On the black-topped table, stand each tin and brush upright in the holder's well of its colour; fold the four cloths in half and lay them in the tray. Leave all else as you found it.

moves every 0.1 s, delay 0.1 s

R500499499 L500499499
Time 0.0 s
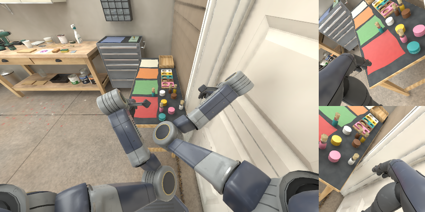C545 R565604353500600500495500600096t515488623i521606624m504606625r487607622l472604602e512590296 L469609336500600500504500400096t515512623i521394624m504394625r487393622l472396602e503607264

B500502499
B501506497
B503512493
R497499499 L497500499 B505519490
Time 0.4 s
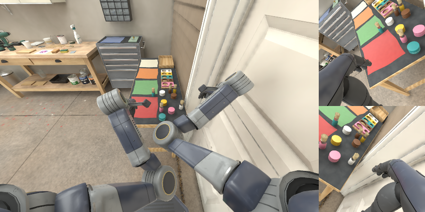C545 R564604354500600500495500600096t515488623i521606624m504606625r487607622l472604602e512590296 L469609336500600500505500400096t515512623i521394624m504394625r487393622l472396602e503607264

B506526487
B507532484
B508537480
B510542478
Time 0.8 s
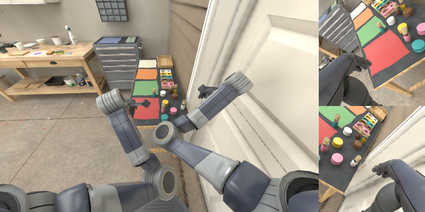C545 R564604354500600500495500600096t515488623i521606624m504606625r487607622l472604602e513590295 L469609336500600500505500400096t515512623i521394624m504394625r487393622l472396602e505607264

B511547475
B512552473
B513556471
L498500499 B515559469
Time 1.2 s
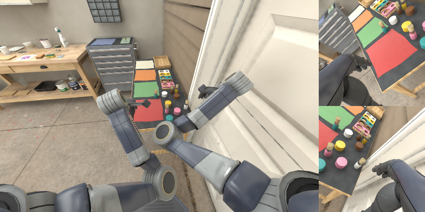C545 R564604354500600500495500600096t515488623i521606624m504606625r487607622l472604602e514590295 L469609337500600500505500400096t515512623i521394624m504394625r487393622l472396602e505607264

B516562467
B516565465
B516567464
B517569464
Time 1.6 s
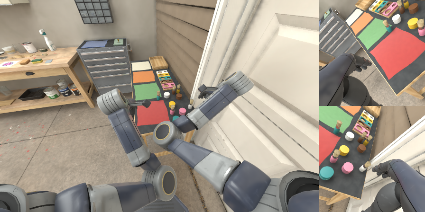C545 R565604354500600500495500600096t515488623i521606624m504606625r487607622l472604602e514590295 L469609337500600500505500400096t515512623i521394624m504394625r487393622l472396602e506607264

B517570463
B517570463
B517570463
B517569463
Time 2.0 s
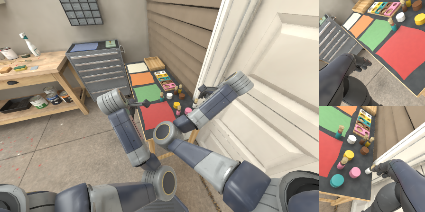C545 R565603354500600500495500600096t515488623i521606624m504606625r487607622l472604602e515590295 L469609337500600500505500400096t515512623i521394624m504394625r487393622l472396602e507607264

B517568464
B517566465
B516564466
B515561468
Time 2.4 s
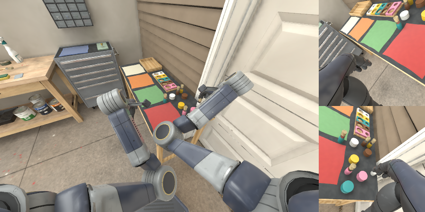C545 R565603354500600500495500600096t515488623i521606624m504606625r487607622l472604602e515590295 L470609337500600500504500400096t515512623i521394624m504394625r487393622l472396602e507607264

B513557470
B512553472
B512548474
B511544477
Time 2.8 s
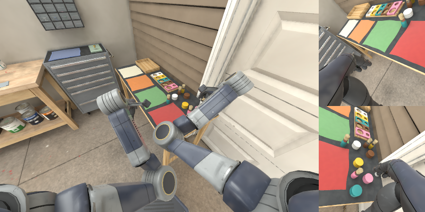C545 R565603354500600500495500600096t515488623i521606624m504606625r487607622l472604602e514590295 L470609336500600500504500400096t515512623i521394624m504394625r487393622l472396602e506607264

B509539480
B507533483
B506527485
B505522488
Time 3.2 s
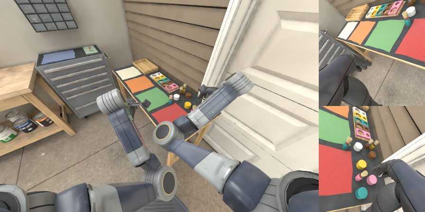C545 R565603353500600500495500600096t515488623i521606624m504606625r487607622l472604602e514590295 L470609336500600500505500400096t515512623i521394624m504394625r487393622l472396602e506607264

B503516492
B502509496
hold
B501503498
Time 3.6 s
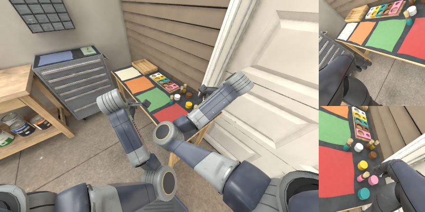C545 R565603353500600500495500600096t515488623i521606624m504606625r487607622l472604602e513590295 L470609336500600500504500400096t515512623i521394624m504394625r487393622l472396602e504607264

B503507495
B505512492
B507516489
B509521486
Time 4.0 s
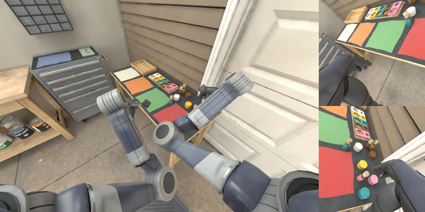C545 R564604354500600500495500600096t515488623i521606624m504606625r487607622l472604602e512590296 L469609337500600500505500400096t515512623i521394624m504394625r487393622l472396602e503607264

B512525484
B513529481
B515533478
B517537475
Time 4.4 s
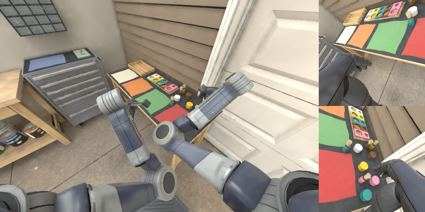C545 R564604354500600500495500600096t515488623i521606624m504606625r487607622l472604602e513590295 L469609337500600500505500400096t515512623i521394624m504394625r487393622l472396602e504607264

B519540473
B520544471
B522547469
B523550467
